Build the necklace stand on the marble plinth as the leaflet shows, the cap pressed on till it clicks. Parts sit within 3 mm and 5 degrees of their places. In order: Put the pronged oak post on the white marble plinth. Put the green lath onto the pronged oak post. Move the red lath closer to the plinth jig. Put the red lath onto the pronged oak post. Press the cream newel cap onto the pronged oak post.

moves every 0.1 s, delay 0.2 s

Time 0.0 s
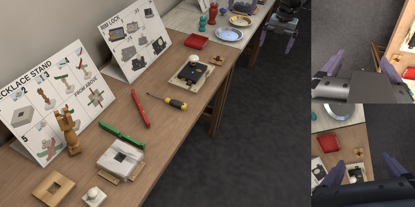C545 R602640547500600500585500448094e606588631 L622648481500600500415500552094e707602512

hold
B502498502
B506494509
B512488518
B519482527
B526477535
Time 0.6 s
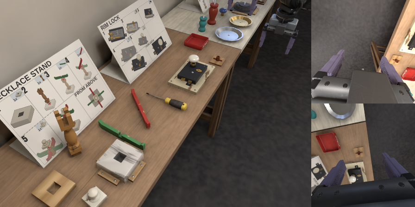C545 R600640545500600500586500450094e604588630 L622649480500600500414500550094e706602512

B531472543
B536468550
B540465556
B544461562
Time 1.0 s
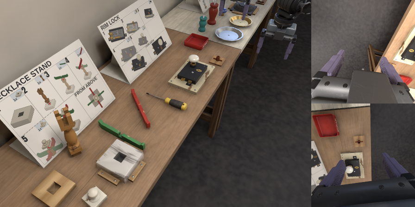C545 R586640531500600500592500460094e583588617 L616648468500600500408500540094e697602510

B547459565
B550457568
B552456571
B552456572
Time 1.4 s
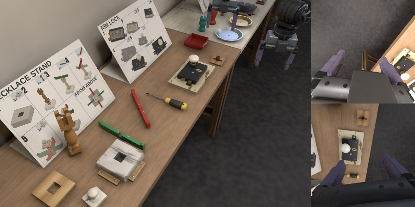C545 R568640504500600500598500479094e550588589 L609648449500600500402500521094e682602506

B552456571
B550456569
B548458567
B546460563
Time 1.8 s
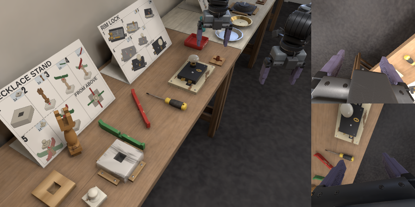C545 R555640470500600500600500501094e518588549 L607648424500600500400500499094e665602496

B543463559
B538466553
B533471547
B528475540
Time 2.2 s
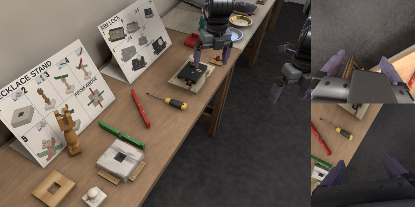C545 R549639438500600500598500520094e497588507 L609648403500600500402500480094e652602485

B522480531
B516485523
B510490514
B503496506
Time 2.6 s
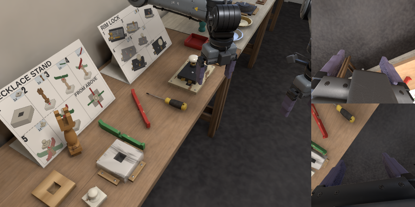C545 R549639419500600500595500531094e489589480 L613648392500600500405500469094e646602477

hold
hold
hold
hold
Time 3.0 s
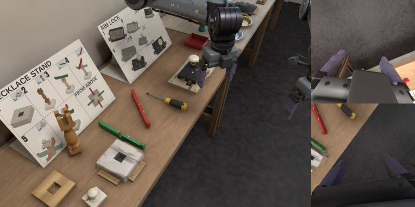C545 R550640417500600500595500533094e488589474 L614649391500600500405500468094e644602475

hold
hold
hold
R499500497499499501500
R498501493497496502500
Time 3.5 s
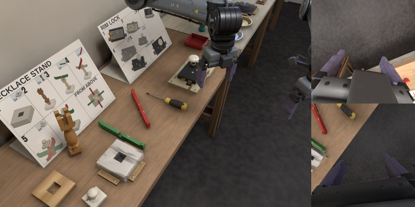C545 R550640417500600500595500532094e488588474 L613648390500600500405500468094e644602475

R497502489495493503500
R496502485493491504500
R496501479491488505500
R495501474490485506500
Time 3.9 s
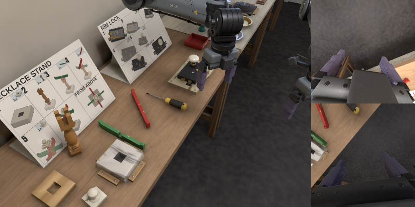C545 R549640413497600494592505539094e486588472 L613648390500600500405500468094e644602475

R495501471489483507500
R495501469487481508500
R495500467486479508500
R494499466486477509500
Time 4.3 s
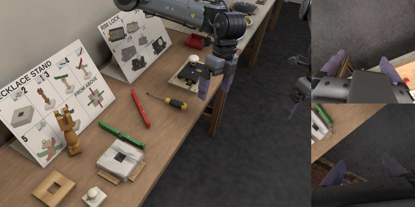C545 R547641401490597477579522558094e481585463 L614648390500600500405500468094e644602475

R495499467487475509500
R493500467488473510500
R492501471489473511500e481468467
R487501473490472511500e480460464
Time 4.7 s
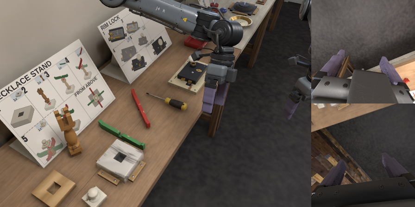C545 R544641386490588453549546575094e471576448 L613648390500600500405500468094e644602475

R481502475492472512500e481457471
R476505481496473512500e484454475
R468505484499474513500e485449478
R458504487501476514500e487447482
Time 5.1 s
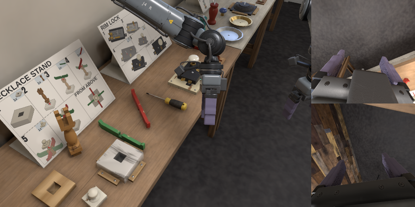C545 R537642374498579439505561579094e463560434 L613648390500600500405500468094e644603475

R449503492503479514500e490446486
R442501496506482514500
R434497500508485514500
R428492505510488513500
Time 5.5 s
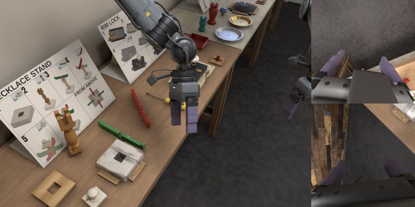C545 R517643369502581441464556575094e458537426 L614648390500600500405500468094e644602475

R425487509510492513500e498451508
R425483512511495512500
R427479516511498511500e502457513
R429475521511501510500e503460516
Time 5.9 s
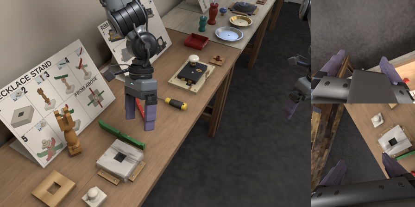C545 R485639372494588453443536574094e456514426 L613648390500600500405500468094e644602475

R435473523510503508500e504464517
R442473525509504507500e505469517
R450474525508505506500e505474517
R457475524507506504500e505477516
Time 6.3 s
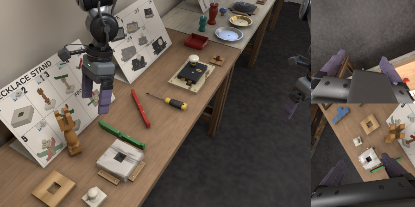C545 R454628381480593468441515579094e457496433 L613648390500600500405500468094e644602475

R464478523506505503500e505481514
R472482520505505503500e504486511
R481486515504504502500e503490509
R487490510502502501500
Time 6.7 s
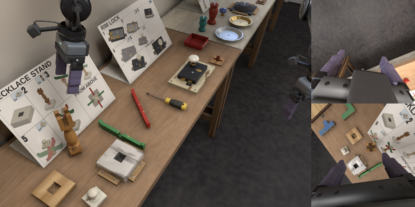C545 R436617392473594479447503584094e460485440 L613648390500600500405500468094e644602475

R493496505501501501500
R498499501
hold
hold
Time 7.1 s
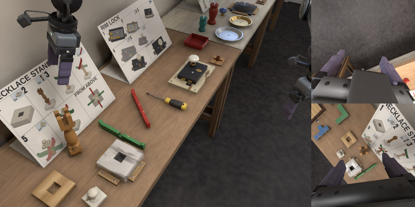C545 R432614396470594483449500586094e461482443 L613648390500600500405500468094e644602475

hold
R500510500500500500482
R499521499
R499531499
R499537499
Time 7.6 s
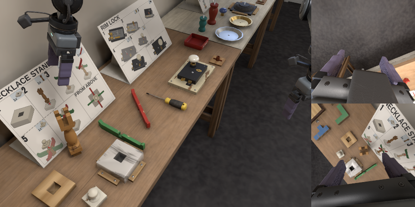C545 R432615395470594483449500586094e460483442 L613648390500600500405500468094e644602475

R499540499
R499540499
R499539498
R498539498
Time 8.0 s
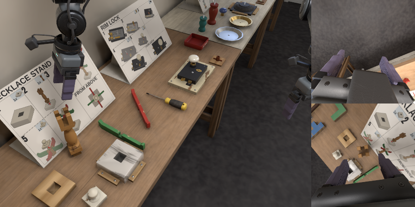C545 R431631395470594483449500586076e457496436 L613648390500600500405500468094e644602475

R495538497
R492537496
R491534494
R491530495
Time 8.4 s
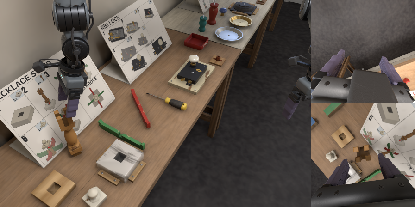C545 R430649394470594483449500586076e455512431 L614648390500600500405500468094e644602475

R493522496
R495515498
R497507499
hold
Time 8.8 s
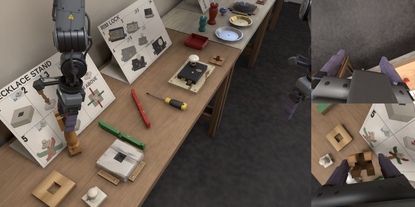C545 R426662392470594483449500586076e456525427 L614648390500600500405500468094e644602475

hold
R500500500500500500460
R501500500500500500460
R501500500500500500460
R500499500500500500460
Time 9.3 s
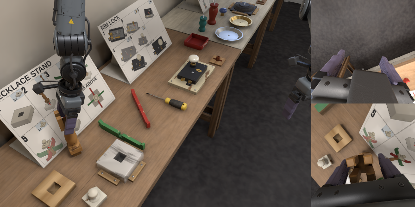C545 R425664391470594483449500586076e456527427 L613648390500600500405500468094e644602475

R499500500500500500473
hold
R500500500
hold
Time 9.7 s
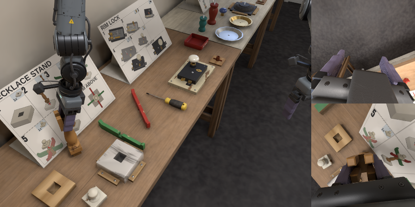C545 R426664391470594483449500586048e456527427 L613648390500600500405500468094e644602475

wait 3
R503490502
R507479503
R513473501500497499500
R521473498500494499500
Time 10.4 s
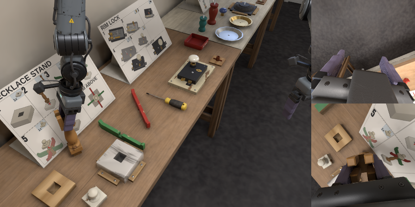C545 R426662392470594483449500586048e456525427 L614648390500600500405500468094e644602475

R532477494500490499500
R541481489501486499500
R544487486501484500500
R544491484500483500500
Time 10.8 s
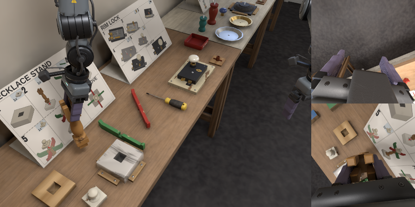C545 R436651391473594480442500581048e455513430 L613648390500600500405500468094e644602475

R545494483499483500500
R545497483499485500500
R540503484499488499500
R530508487500491499500
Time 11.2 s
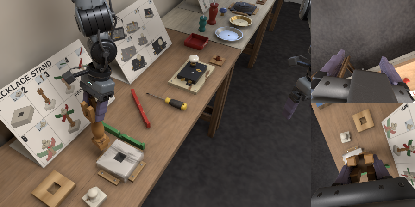C545 R455646384478594474423500564048e455511430 L613648390500600500405500468094e644602475

R516511493500495500500
R506512498
R501508500
hold
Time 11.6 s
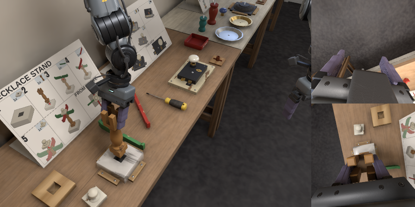C545 R469649379482594471415500552048e455517428 L614648390500600500405500468094e644602475

hold
hold
R499502500500499501500
R499504500500498501500
R500505500
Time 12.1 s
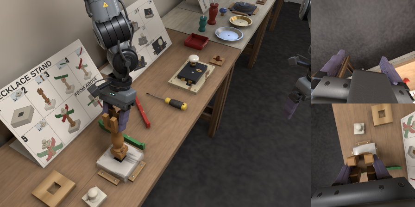C545 R469652379482594471415500552048e456519427 L614648390500600500405500468094e644602475

R500505500
R500505500
R500505500
R500505500
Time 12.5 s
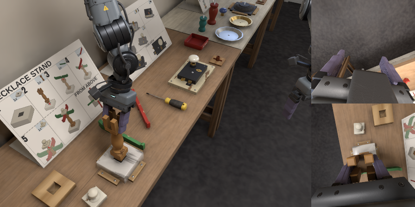C545 R469654379482594471414500551048e456521427 L613648390500600500405500468094e644602475

R500505500
R500505500
R500505500
R500505500
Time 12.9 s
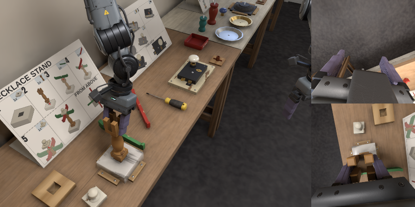C545 R469656379482594471414499551048e456523426 L613648390500600500405500468094e644602475

R500505500
R500505500
R499505500
hold
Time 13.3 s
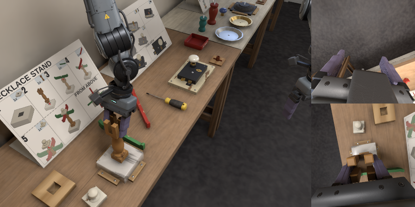C545 R469659379482594471414500551048e456525426 L613648390500600500405500468094e644602475

R500502501
hold
hold
R500501501
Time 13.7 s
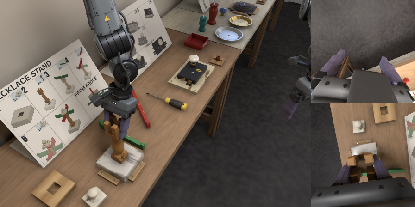C545 R469660379482594471414500551048e456526425 L613648390500600500405500468094e644602475

R500500500500500500518
hold
hold
hold
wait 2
